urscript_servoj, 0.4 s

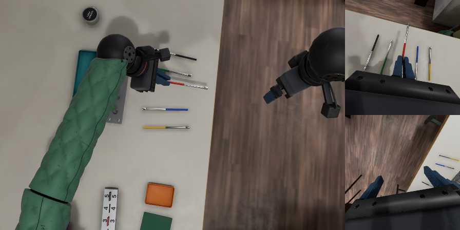R joints 108 57 -93 110 -78 97 -126, 717 -302 247, 0 0 -100, 0 100 0, 110. L joints 93 17 -98 66 127 -77 98, 907 -70 86, -30 -44 -85, -82 57 -1, 5. Torso joints 565. Camera 675 36 967, 15 -9 -98, -46 -89 1
servoj([1.8797, 0.9949, -1.6313, 1.9213, -1.3528, 1.6955, -2.2071]) # right
rq_move(0) # right
servoj([1.6258, 0.3039, -1.7180, 1.1517, 2.2234, -1.3484, 1.7134]) # left
rq_move(244) # left
set_torso([0.565])

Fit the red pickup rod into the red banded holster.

servoj([1.8788, 0.9928, -1.6317, 1.9193, -1.3532, 1.6953, -2.2074]) # right
servoj([1.7893, 0.2962, -1.7985, 1.2076, 2.0672, -1.4178, 1.8167]) # left
rq_move(255) # left
